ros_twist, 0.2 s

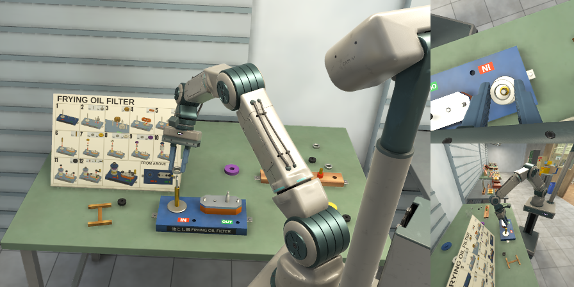R 584 -161 186, -16 44 -88, 94 34 0, 27. Base. Camera -195 785 1060, 47 -70 -54, -81 -58 4

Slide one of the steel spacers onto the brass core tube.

twist: {linear: {x: 0.013, y: 0.009, z: -0.036}, angular: {x: 0.00, y: 0.00, z: 0.00}}
gripper: {position: 0.021}
cmd_vel: {linear: {x: 0.000, y: 0.000}, angular: {z: 0.00}}
